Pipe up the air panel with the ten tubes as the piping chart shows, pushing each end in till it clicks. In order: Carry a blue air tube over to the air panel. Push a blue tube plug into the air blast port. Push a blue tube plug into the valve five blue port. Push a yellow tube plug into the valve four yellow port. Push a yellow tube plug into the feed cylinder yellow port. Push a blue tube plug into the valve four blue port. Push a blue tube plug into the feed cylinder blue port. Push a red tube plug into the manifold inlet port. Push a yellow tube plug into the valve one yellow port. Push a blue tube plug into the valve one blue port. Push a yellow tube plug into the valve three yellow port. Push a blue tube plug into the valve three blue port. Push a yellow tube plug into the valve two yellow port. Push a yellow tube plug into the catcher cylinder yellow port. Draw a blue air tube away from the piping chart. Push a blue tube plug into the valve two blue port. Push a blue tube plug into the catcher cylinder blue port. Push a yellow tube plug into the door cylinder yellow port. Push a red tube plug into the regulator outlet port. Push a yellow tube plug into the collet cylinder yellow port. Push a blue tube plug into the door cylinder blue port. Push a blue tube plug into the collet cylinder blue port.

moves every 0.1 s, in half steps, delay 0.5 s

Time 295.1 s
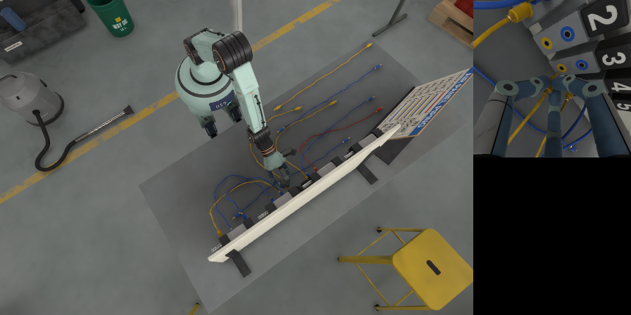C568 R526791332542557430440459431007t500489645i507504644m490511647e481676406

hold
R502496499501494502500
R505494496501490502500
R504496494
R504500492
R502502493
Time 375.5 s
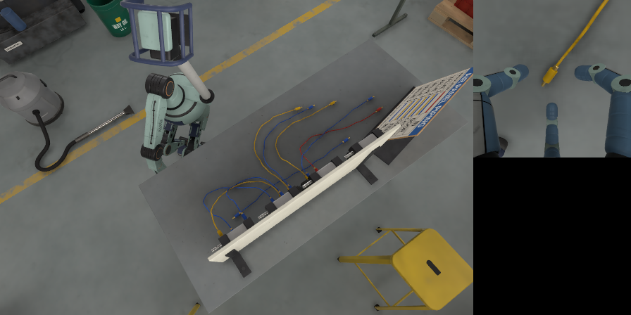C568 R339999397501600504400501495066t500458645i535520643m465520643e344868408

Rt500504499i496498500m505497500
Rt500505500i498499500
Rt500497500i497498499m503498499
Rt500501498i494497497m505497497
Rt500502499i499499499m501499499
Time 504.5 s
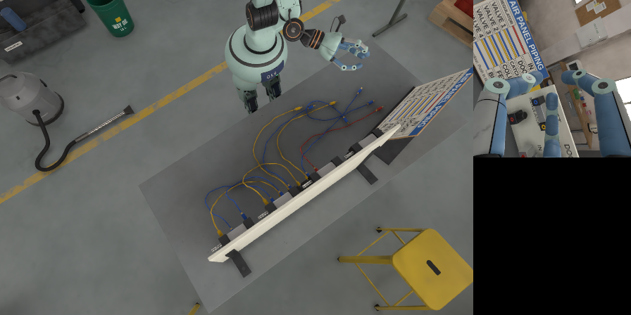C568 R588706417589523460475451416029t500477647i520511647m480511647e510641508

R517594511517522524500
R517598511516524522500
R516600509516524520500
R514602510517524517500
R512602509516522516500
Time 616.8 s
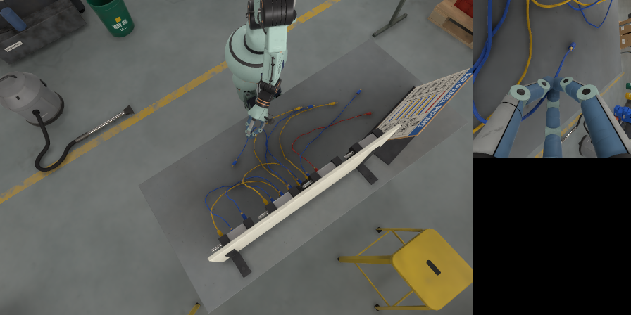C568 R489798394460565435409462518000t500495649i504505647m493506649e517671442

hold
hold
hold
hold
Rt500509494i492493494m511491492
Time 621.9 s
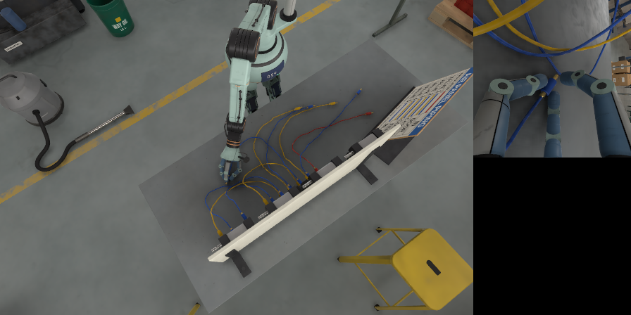C568 R461808346478558421409459495017t500487645i516509647m487511646e489693428

R497508503m506490496
hold
R499506503
hold
hold
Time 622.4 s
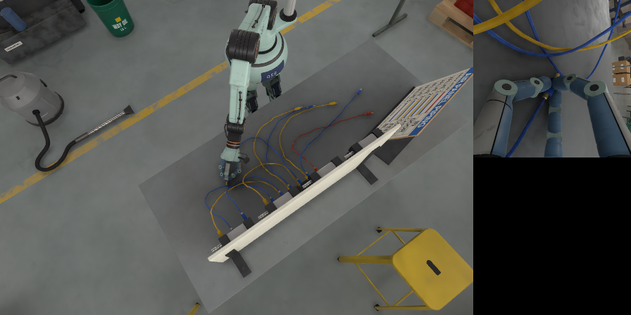C568 R461808345478558421409459495007t500490643i508504643m490511645e489694428

R499506503
Rm506489495
R499502503
R499496503
R501490502
R501480502t500503499i500501500m504492496
R501466504t500502499i504502502m501496498
R500456506t500501500i505503503m500497499
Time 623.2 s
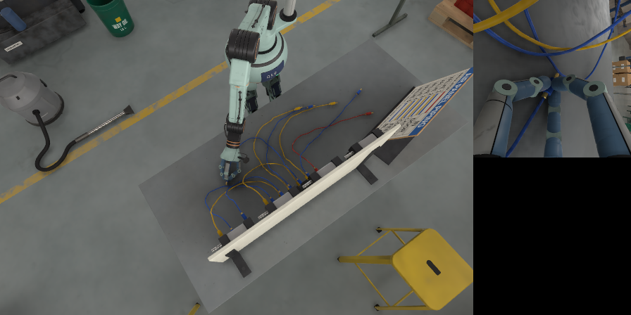C568 R461808345478558422409459495006t500489644i507504643m489510645e489693428

R500454506
R500458506
R501474502t500503499m502497499
R500490500
hold
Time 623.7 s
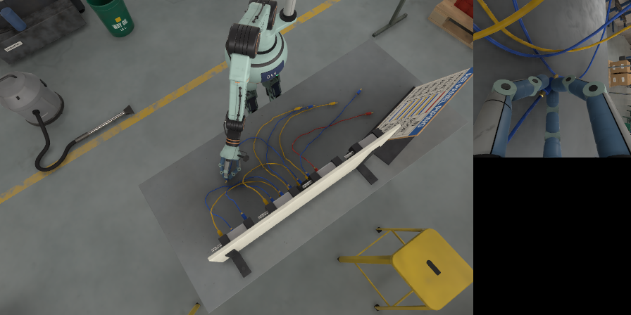C568 R461802346478559422409459495008t500487645i507504643m488508645e489689430

hold
hold
R505480515500496500500m504498499
R511456530500490500500
R517436541500484500500
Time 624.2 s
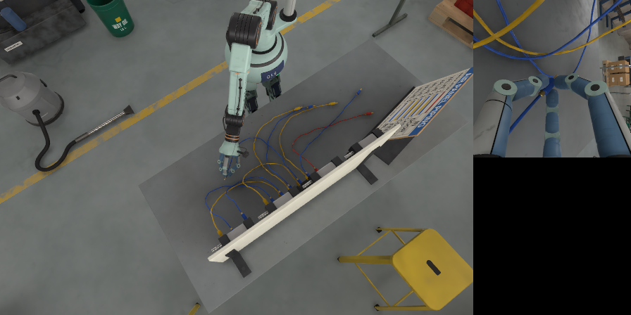C568 R461795347478559422409459495011t500487646i510506644m487508646e490682434

R522428545500482500500t500503499i499499500m504497498
R527420546500478500500t500504498i498499499m504496497
R533420539502474499500i497498498m505495497
R543420532501470497500t500505498i497498498m506495497
R552422522501468497500i497498498m506494496
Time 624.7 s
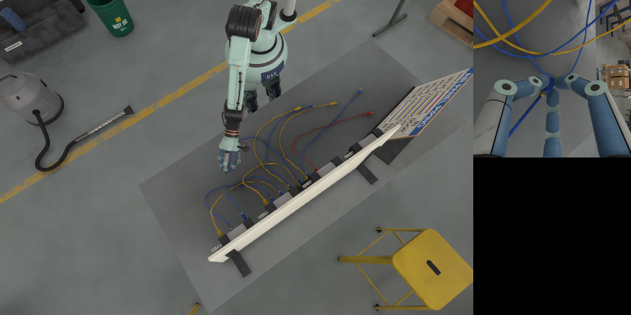C568 R463789351482559421409459490011t500487646i510506644m488509646e490678437

R560428508502466499500t500506497m506494496
R563434499502466499500i497499499m506493496
R567440487502464499500i498499500
R570446475500464500500
R571452460499466498500
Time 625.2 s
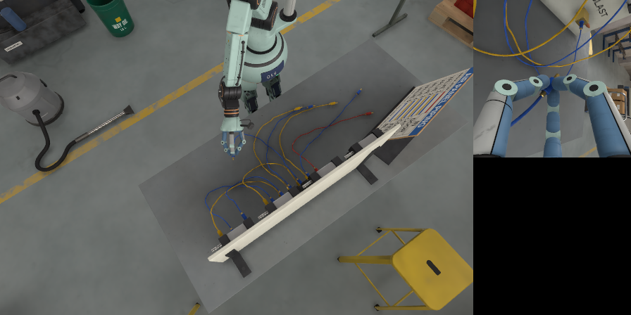C568 R473767362501559419414459470007t500488645i507504643m489509646e493660454

R571458448499468498500
R567470438497472499500
R563480431497476497500t500505498i501500500m505494497
R558490424497480497500i500499499m506493497
R553500422497484499500
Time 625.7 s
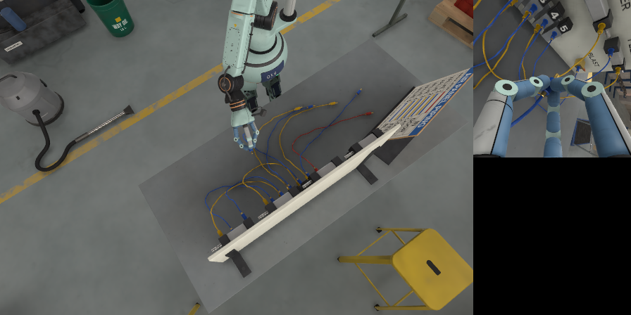C568 R491751359525559423427459445005t500488645i505503643m489509646e498653464

R551510423500490500500t500506497i499499499
R549516428503494501500
R540518444
R526518459
R514510478500502500500
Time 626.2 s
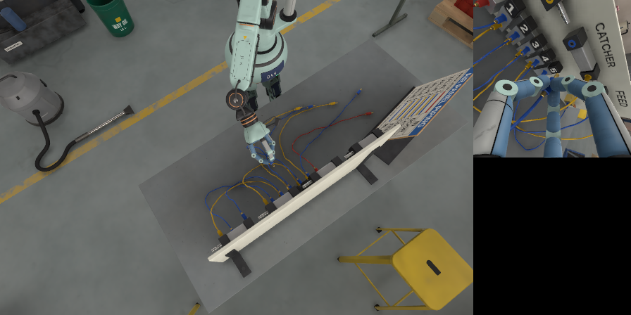C568 R509744340543557430441459431006t500488645i505503642m489509646e500659455

Rt500505498i501500501m504493497
Rt500504499i502501502m503494498
hold
Rt500502499i503502502m501496499
Ri502502501
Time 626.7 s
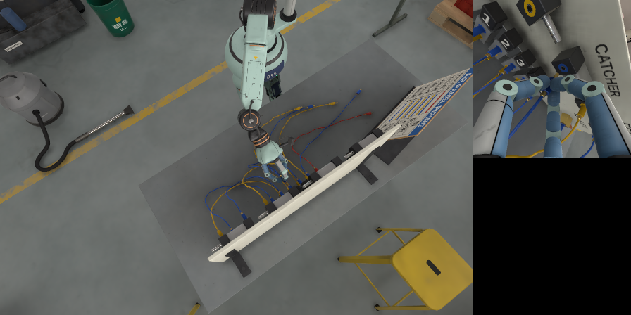C568 R519749325545559433444460427005t500488645i505502642m489509646e502670442

hold
hold
hold
hold
hold
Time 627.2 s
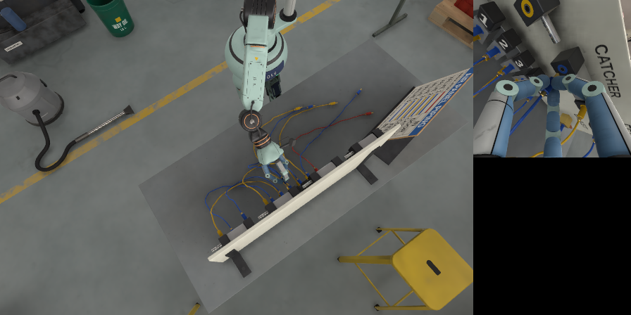C568 R519749325545559432444460428008t500487646i508504644m488509647e503670442

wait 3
R507496495506502504500t500503499m503496498
R511490490511504507500
R511492488506504506500
R505500490
R502502493
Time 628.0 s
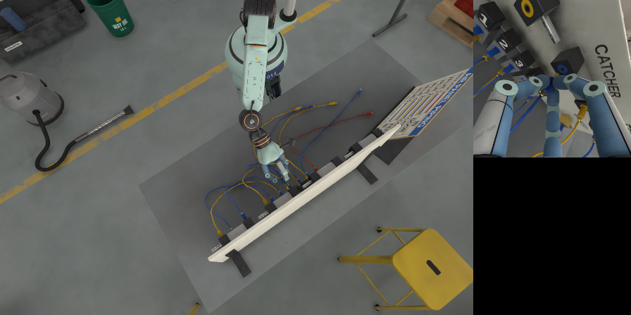C568 R519749325545559432444460428009t500487646i509505645m488509647e503670442

R501502496
R501502496
R501502496
hold
R501500497
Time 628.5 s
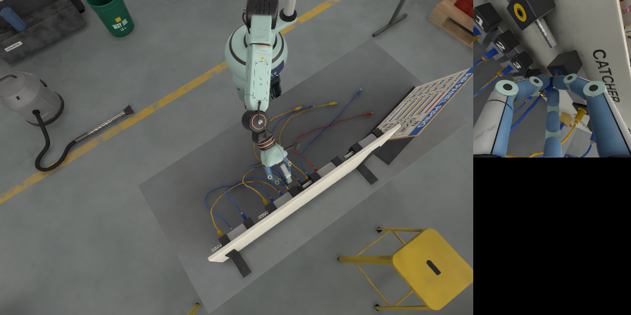C568 R521748322541563434444461427009t500487646i509505645m488509647e505671441

R503500497
R503500497
R502500495
R504500494
R504502494t500504498i498499499m504496498
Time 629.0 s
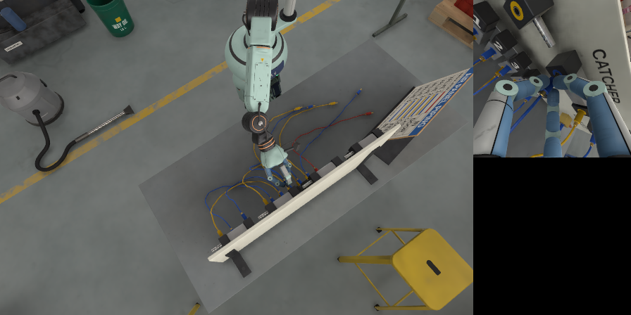C568 R521748321541563434444461427009t500487646i509505645m488509647e505672440

R504502494t500505498m506496497
Rt500506497i496498498m507496496
Rt500504498i498499499m506497497
Rt500502499i501500500m503497498
Rt500500501i502501501
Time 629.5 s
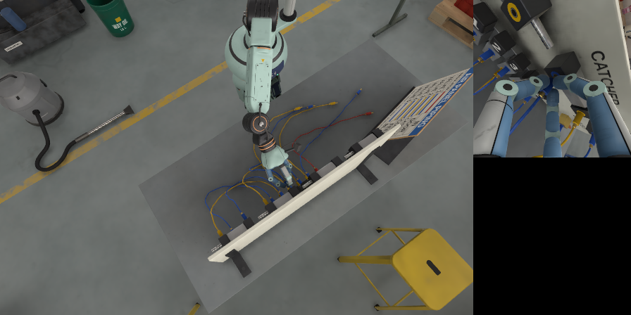C568 R522748321541563434444461427009t500487646i509505645m488508647e505672440

Rt500501500i501501501
Rt500501500i499500500m501499500
Rt500500499i500500499m499501500
Rt500497499i502501499m497502500
Rt500496500i503502500m496502500
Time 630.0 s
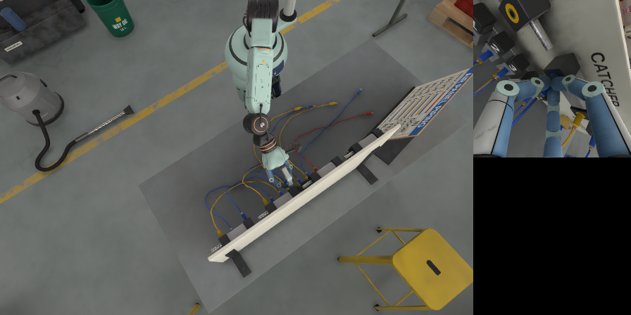C568 R523748320541563434444461427004t500490645i507504643m490508645e505673439

hold
Rt500498500i503501501
Rt500497501i504502502m498500501
Rt500497501i505503502m498500501
R501502502491498493500t500497501i505503502m498500501
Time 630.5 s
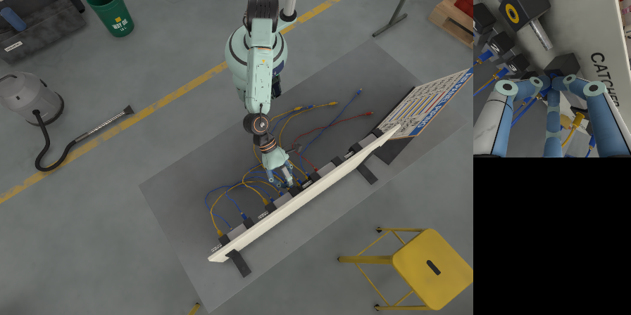C568 R523748320541563434444461427008t500488645i508505643m489509645e505673440

R499506504479498484500t500498501
R496508506472498482500
R496508506472498482500m499499500
R495508504472500482500
R495508504472500480500m499499500
R495508504472498480500
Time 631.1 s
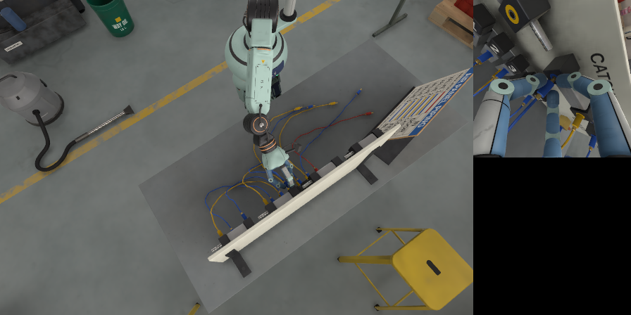C568 R523748320543561433443460428018t500483646i513508645m485510646e505673439

R495508504472498482500
R495508504473500484500
R495506504476500485500
R497506503486500490500i501500501
hold
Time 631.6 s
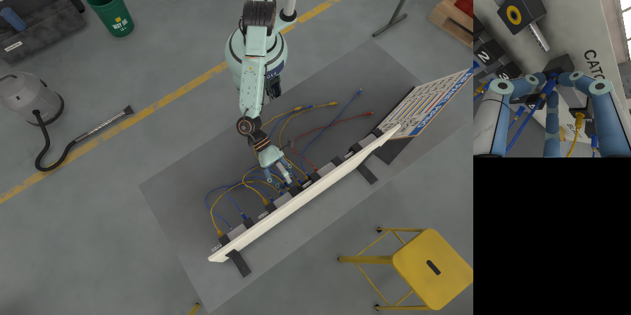C568 R522750321551535422437454438021t500481647i516509646m484510647e501675438

Rt500499500
hold
Rt500501500i499499500m501499500
R500504500t500505498i494497497m506497497
R498508501t500505500i495498500m504498500
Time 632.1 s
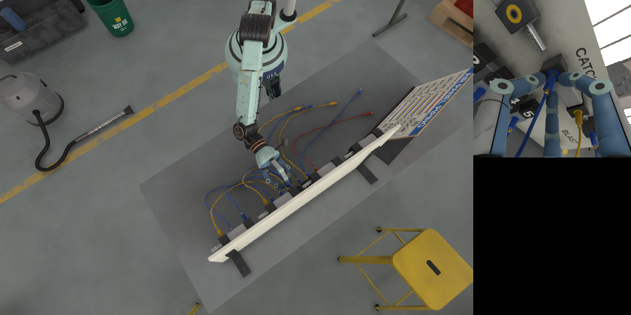C568 R520751322555511417431450448021t500481647i516509646m484509647e499682433

Rt500504500i496498500m504498500
Rt500503501i498499501
Rt500505500i496498500m504498500
Rt500499500i496497500m499500500
R500500500t500502499i498498499m502498499
Rt500512494i486492491m515491491
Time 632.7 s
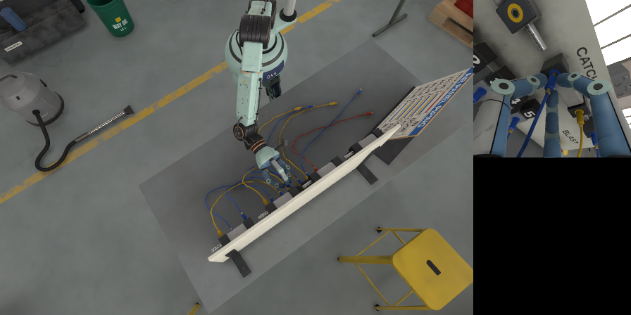C568 R520752322555511417431450448014t500485646i513507646m487508645e499683432

Rt500521488i478488483m524486483
hold
R502496499t500518489
R503492497t500518490i480488485
R506492492i479488485m523486484
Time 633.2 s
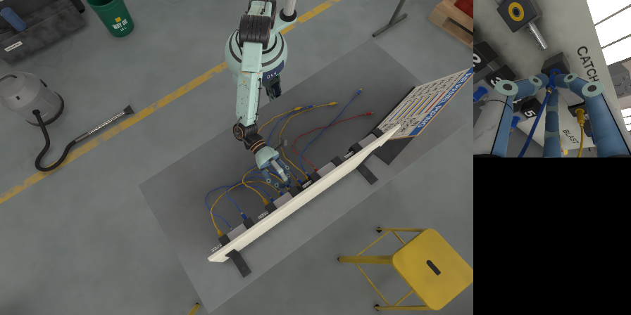C568 R520752322555510417431450448010t500486647i510506647m488507647e499683432

R509496488t500520489i478487483m524485482
R512498485t500522487i475486480m527483479
R511498483t500524485i472484477m529482476
R513498483m529482476
R512500481t500524484
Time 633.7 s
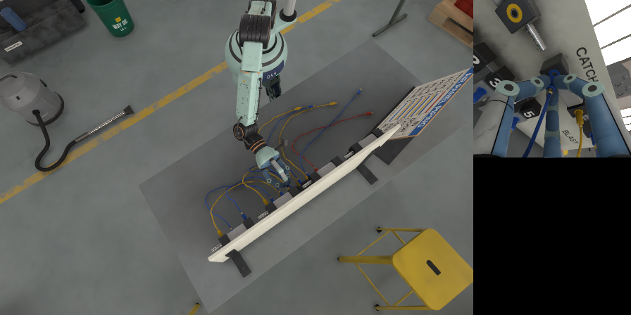C568 R520751322555511417431450448007t500489646i509505645m490507646e499683433

hold
Ri472484476
hold
hold
R503500497
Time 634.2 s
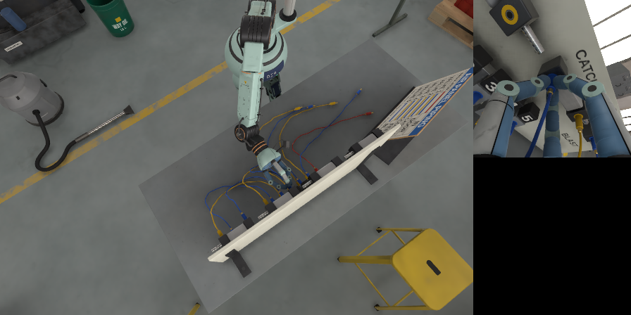C568 R522751320555511417431450448006t500489646i508505645m490506645e500683432

R499500503t500519489i478487483m523486483
R497500503t500507497i492495496m509495496
Rt500499500i501500500m499500500
Rt500497500i502501500m498501500
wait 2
R499500503t500496500i505503500m496502500
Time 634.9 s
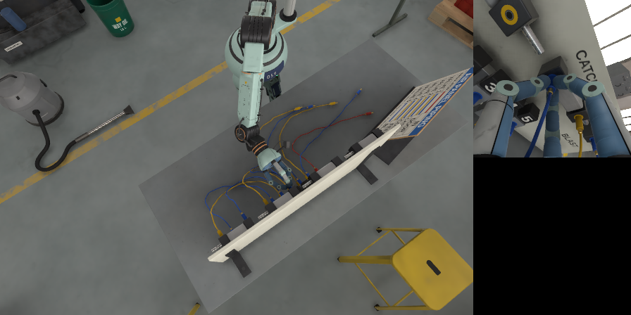C568 R522751320555511417431450448006t500488646i509505645m490507645e500683432

R489492517t500493500i507505500m493503500
R480482534i507505501m494503501
R481468553501496502500i505503501m496502501
R487462570503490501500t500498501m498501501
R504470583505486502500
R522482594508482504500
